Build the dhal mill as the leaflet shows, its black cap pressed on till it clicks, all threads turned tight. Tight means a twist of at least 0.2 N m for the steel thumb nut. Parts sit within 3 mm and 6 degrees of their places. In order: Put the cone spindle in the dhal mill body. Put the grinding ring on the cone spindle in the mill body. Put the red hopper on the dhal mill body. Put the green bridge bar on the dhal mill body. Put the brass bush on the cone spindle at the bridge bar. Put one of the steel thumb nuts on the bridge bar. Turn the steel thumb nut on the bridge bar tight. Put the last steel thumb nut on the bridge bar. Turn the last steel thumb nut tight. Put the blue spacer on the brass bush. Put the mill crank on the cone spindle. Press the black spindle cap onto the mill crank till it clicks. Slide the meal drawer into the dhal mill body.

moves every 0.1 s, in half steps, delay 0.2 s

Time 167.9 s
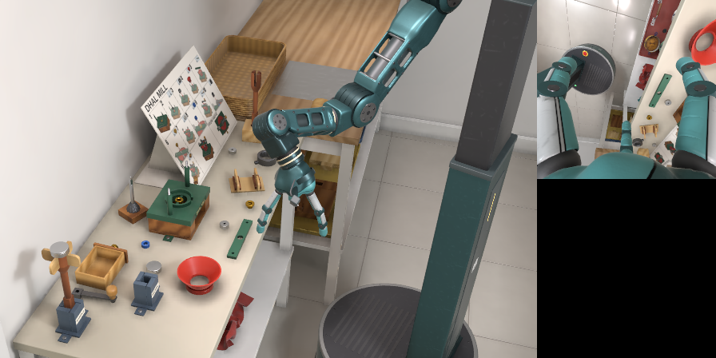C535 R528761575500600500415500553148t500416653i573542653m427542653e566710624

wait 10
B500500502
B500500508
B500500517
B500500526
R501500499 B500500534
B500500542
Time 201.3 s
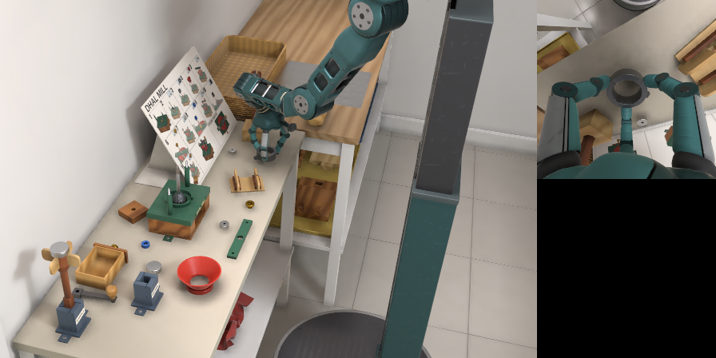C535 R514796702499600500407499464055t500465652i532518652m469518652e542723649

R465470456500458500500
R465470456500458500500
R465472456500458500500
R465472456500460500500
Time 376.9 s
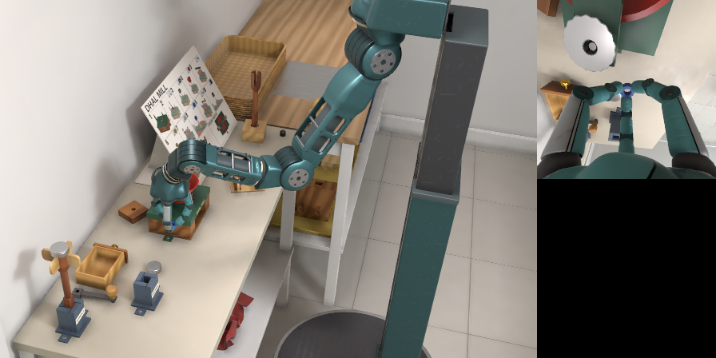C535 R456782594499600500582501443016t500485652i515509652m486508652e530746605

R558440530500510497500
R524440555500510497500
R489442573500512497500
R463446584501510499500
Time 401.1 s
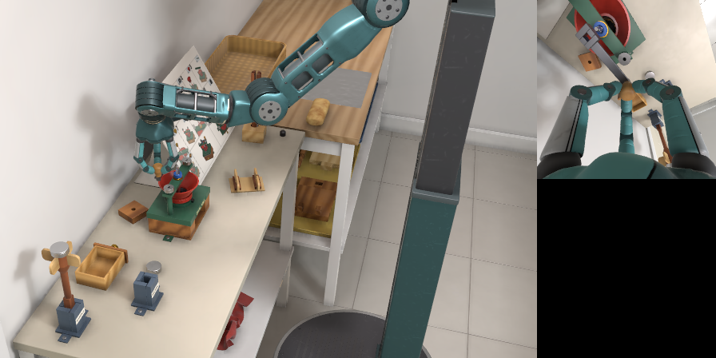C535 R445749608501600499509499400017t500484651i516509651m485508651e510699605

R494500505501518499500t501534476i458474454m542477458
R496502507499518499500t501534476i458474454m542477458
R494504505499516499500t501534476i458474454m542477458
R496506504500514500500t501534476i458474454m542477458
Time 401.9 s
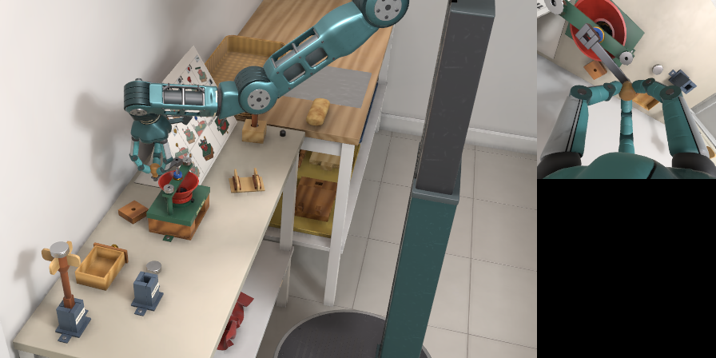C535 R443751610502600499485499401017t500484651i516509651m485508651e504692606

Rt501534476i458474454m542477458
Rt501534476i458474454m542477458
R500504500t501534476i458474454m542477458
R500508500t501534476i458474454m542477458
R500510500t501534476i458474454m542477458
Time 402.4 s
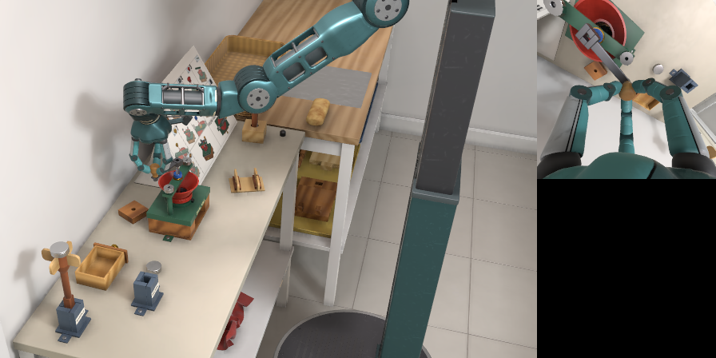C535 R442751611501600499484499401017t500484651i516509651m485508651e504692606

R500510500t501534476i458474454m542477458
R500510500t501534476i458474454m542477458
R500510500t501534476i458474454m542477458
R500510500t501534476i458474454m542477458
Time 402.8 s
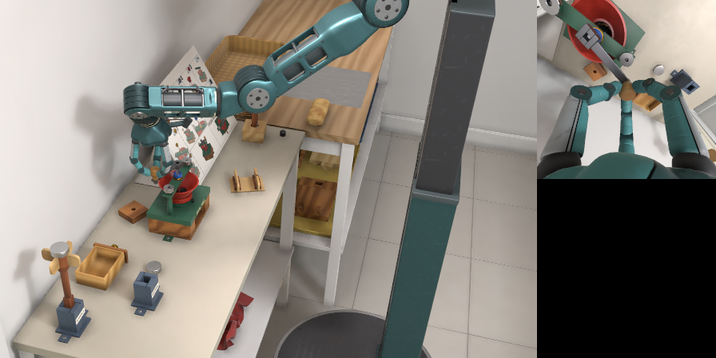C535 R442754611502600499484499401017t500484651i516509651m485508651e504692606

R500510500t501534476i458474454m542477458
R500510500t501534476i458474454m542477458
R500510500t501534476i458474454m542478458
R500510500t501534476i458474454m542478458
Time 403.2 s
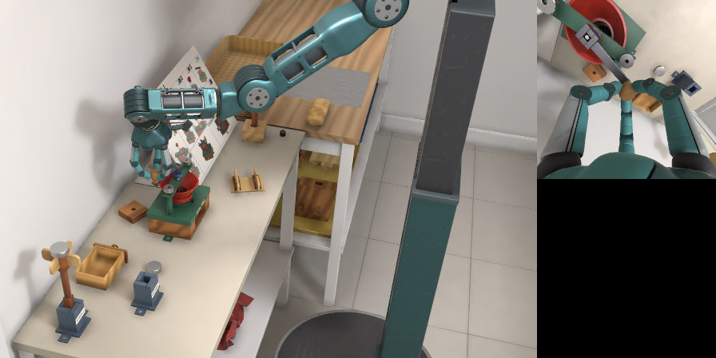C535 R442756611502600499484499401017t500484651i516509651m485508651e503692606

R500508500t501534476i458474454m542478458
R500504500t501534476i458474454m542478458
Rt501534477i458474454m542478459
Rt501534477i458474454m542478459
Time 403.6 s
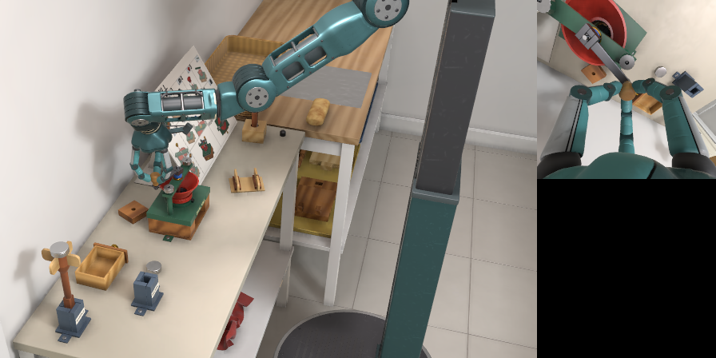C535 R442758611501600499484499401017t500484651i516509651m485508651e503691606

Rt501534477i458474454m542478459
R500500500t501527483i464478468m535482471
Rt500510496i486491492m514493493
Rt500499500i500500501m500500501
Rt500499500i501500500m499500500
Rt500499499i501500499m499501499
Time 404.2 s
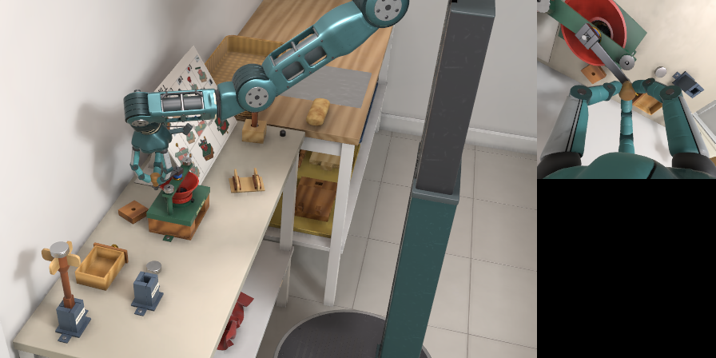C535 R442758611501600499484499401018t500483651i516509652m485509652e503691606

Rt500499499i501500499m499501499
Rt500499499
hold
Rt500499500
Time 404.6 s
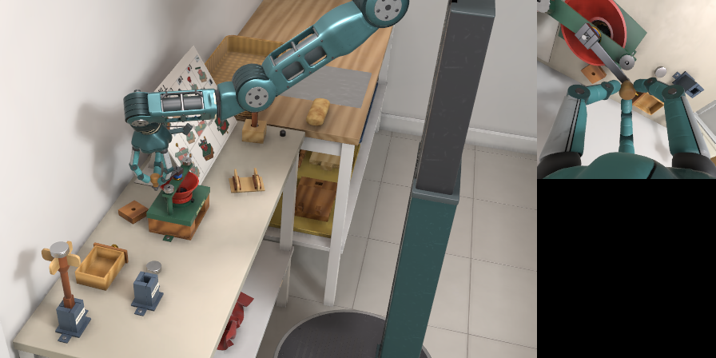C535 R442758611501600499484499401023t500481652i518511652m483510652e503691606

R499504499
R499508496
R509508492500496500500
R520504489500490500500
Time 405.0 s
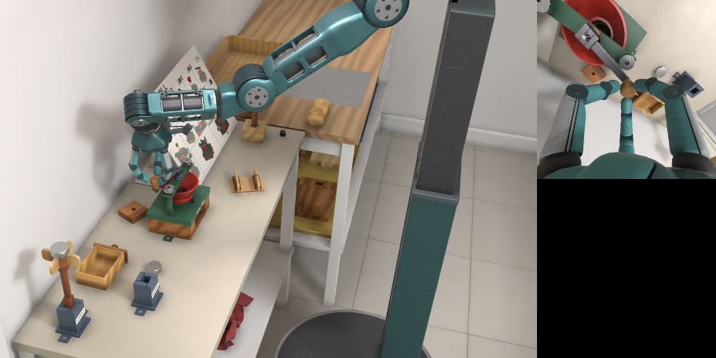C535 R442758610501600499484499401025t500480651i519511652m482510652e503691606

R533502485500486500500t500499501m499501500
R543500484500484500500
R553500489500482500500
R558500495500480500500
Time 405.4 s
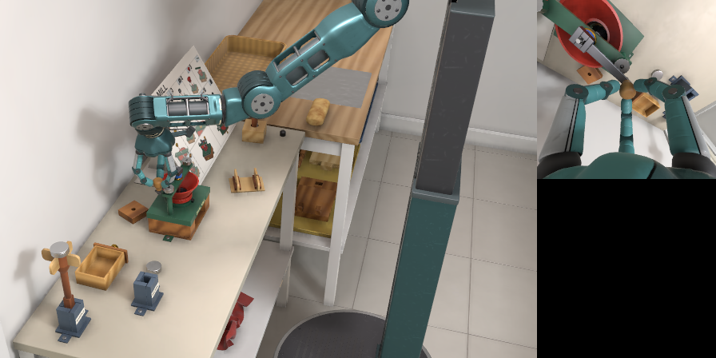C535 R446759608501600499490499400026t500479651i519511652m482511652e508696605

R559500502500480500500
R559500507500482500500
R557500517500486500500
R554500523500488500500
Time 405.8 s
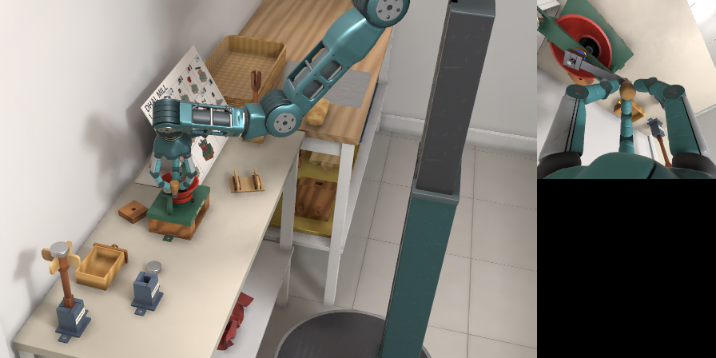C535 R457759607501600499504499400027t500479652i519511652m481511652e521709606

R550500533500490500500
R544500538500494500500
R538500544500496500500
R532500549
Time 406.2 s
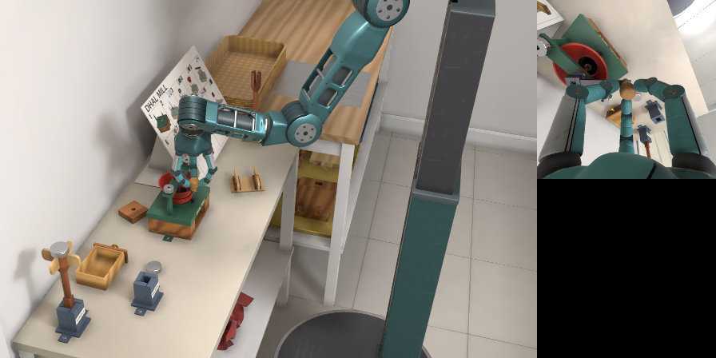C535 R467759610501600499513499401027t500479652i519511652m481511652e533717610

R525500553501498499500
R518500557
R511500558
R502500558
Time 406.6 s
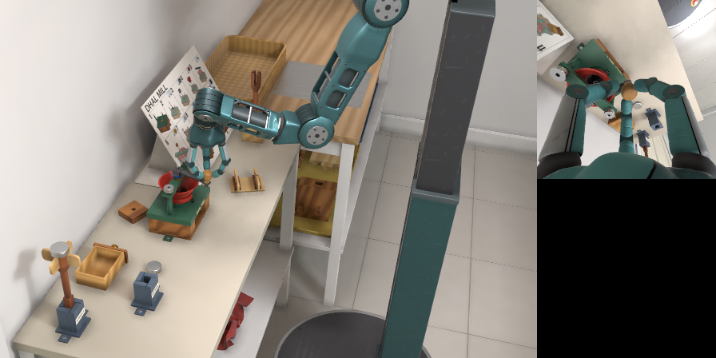C535 R475759619501600499515499401027t500479652i519511652m481511652e540720614

R494500558
R485500558501500501500m501499500
R477500554501498501500
R472502551501496501500
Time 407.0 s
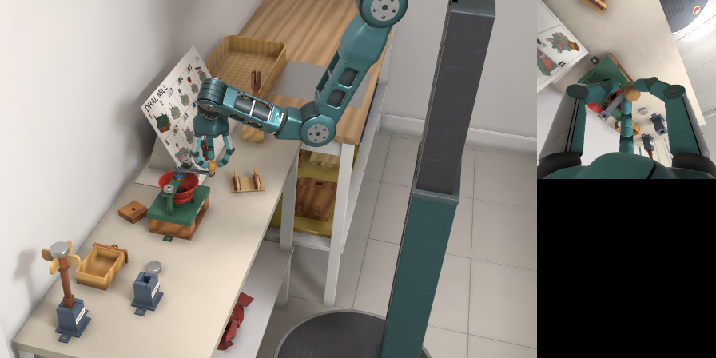C535 R477759633501600499516499401028t500479652i520511652m480511652e542721618

R462500547501494501500
R456500541501492501500
R451500532501490501500i496498499
R448502524500490503500i494496498
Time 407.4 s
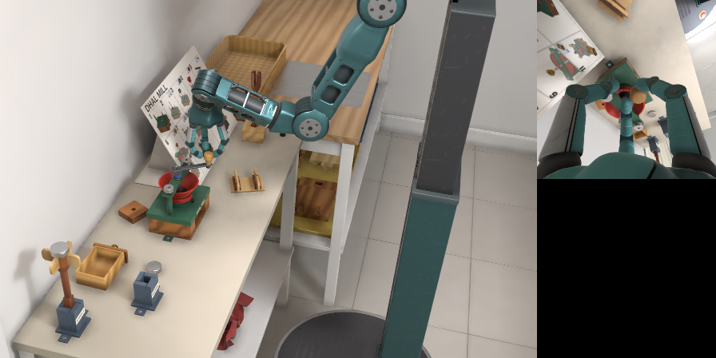C535 R472759644501600500518500402029t500479652i521512653m481511652e538719622

R450502514499490501500i492496498
R459502503500492503500i491495497
R472504493500496503500i490494497
R483504485i489494497
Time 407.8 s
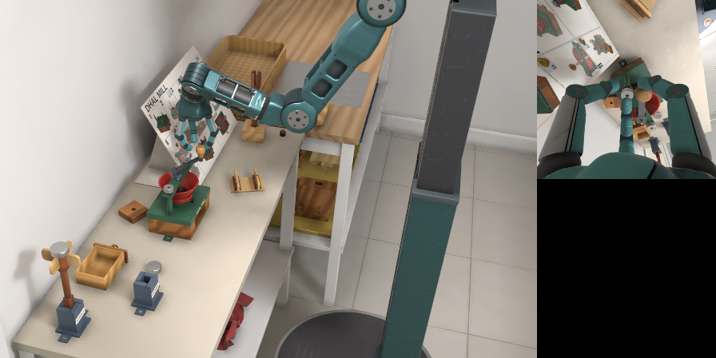C535 R464759652501600500525500403031t500479652i524514653m481511652e531716625

Ri490494497
Ri491495497
Ri492495497
R492506483499500501500t500497500i497498498m497502500
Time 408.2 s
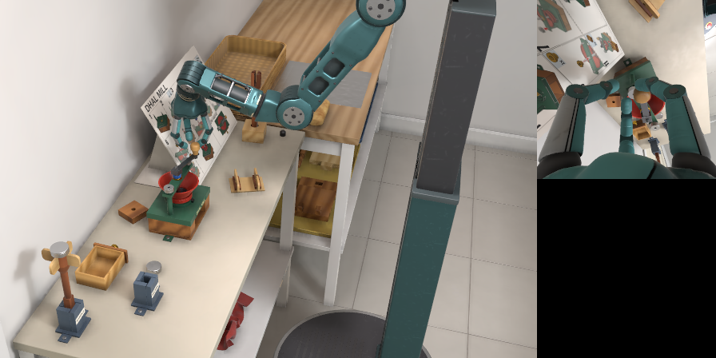C535 R461758653501600501528500404027t500479652i519511652m481511652e529715626

R496504490500500500500t500496500i499499499
R500500497t500496500i501501500m497502500
R500500500i502501500
R500500497500502500500i502501501
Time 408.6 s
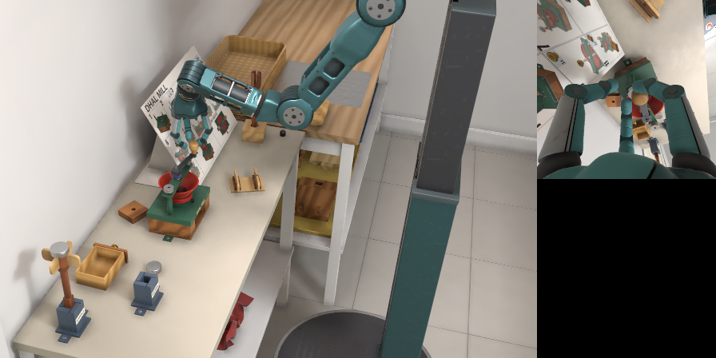C535 R461758653501600501528500404028t500476652i517510650m480512652e529715626

Ri503502501
R500500497i503502501
Ri502501501m499500500
Ri502501501
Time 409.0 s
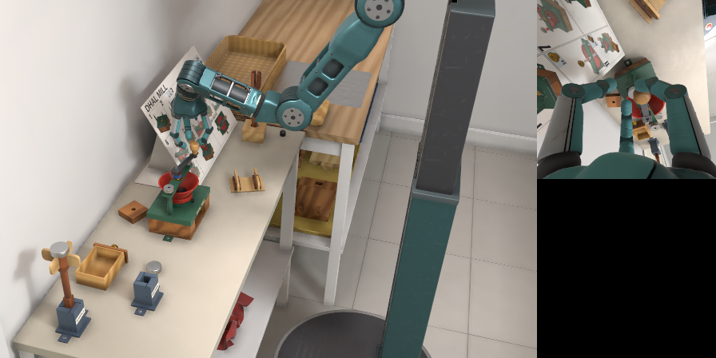C535 R461758654501600501528501404033t500474652i520512651m478513652e529715626

hold
hold
R500500497
R503500497t500496500i504502500m496502500
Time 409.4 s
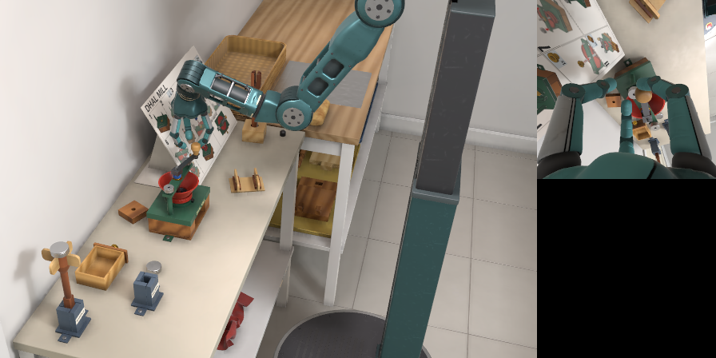C535 R461758654501600501528501404036t500474652i523513652m477513652e529715626

R510500499
R516502496i504502500
R519504494
R516504491499500501500i500500499
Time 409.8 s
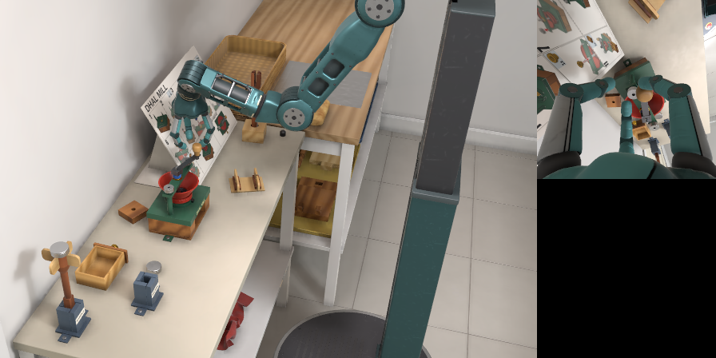C535 R462758653501600501528501404042t500471652i526515653m475515652e530716626

R513504488i499499500
R508504485
R503504483
R500504486
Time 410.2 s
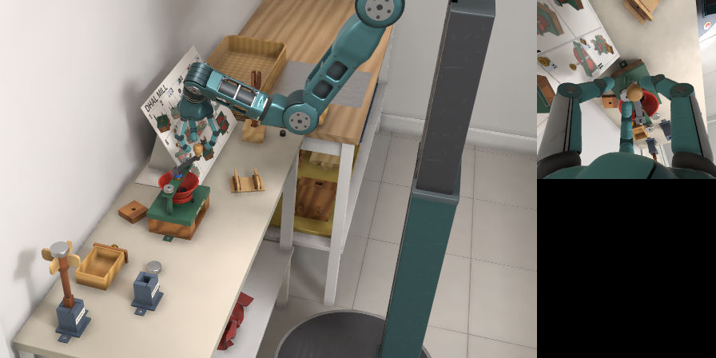C535 R465759651500600500528500404044t500470652i527516652m474515652e534717625

hold
R500500497
hold
hold
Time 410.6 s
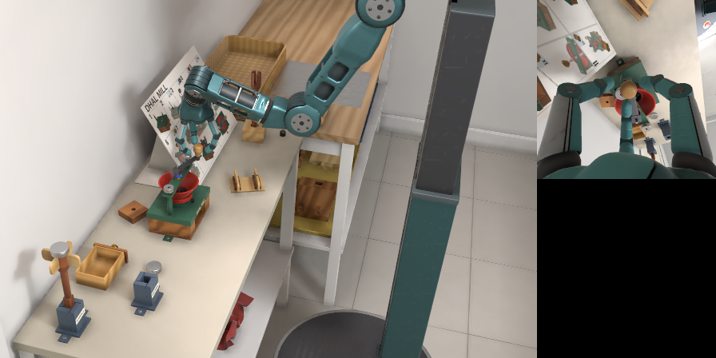C535 R466760649500600500528500404044t500470652i526515653m474515652e534718624

hold
R503500500499500501500t500504500i495497500m504498500
R506500500
R507502502t500504500m504498500
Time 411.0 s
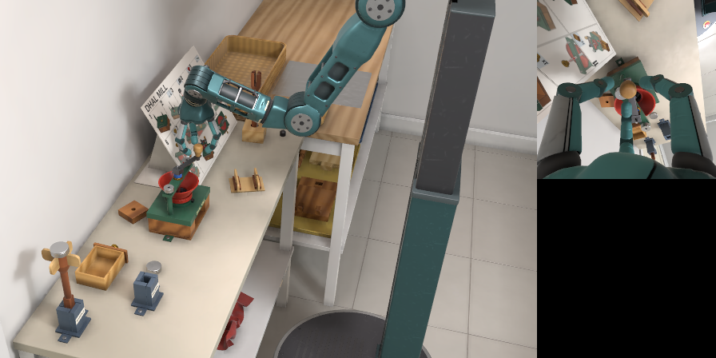C535 R466760649500600500528500404044t500470652i526515653m474515652e534718624

Rt500504500i495497499m504498500
R500500500t500504500i495497500m504498500
Rt500504500m504498500
Rt500504500i496498500m504498500
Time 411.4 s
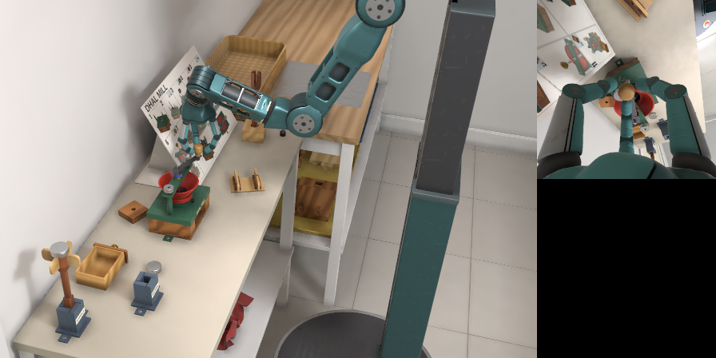C535 R467760649500600500528500404032t500476652i520512652m479512652e535718624

Rt500504500i495497500m504498500
Rt500504500m504498500
Rt500499500i500500499m504498500
Rt500506497i491495495m508496496
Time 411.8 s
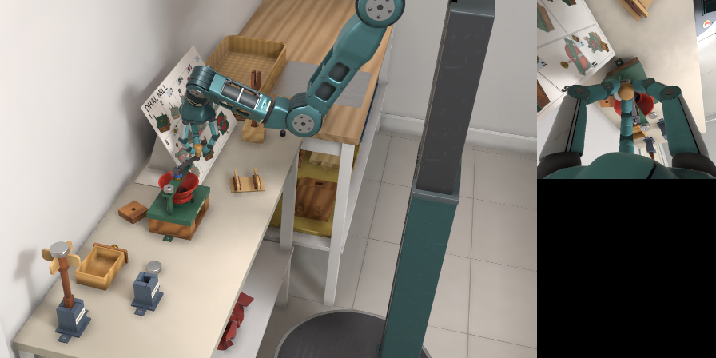C535 R467760649500600500528500404023t500480652i516509653m483510653e535718624

R499498499503498497500t500516492i479488487m519489488
R496494498507498496500t500519491i476486485m522487485
R492492500507494496500t500518491
R491494503506490497500
R491496503503486497500
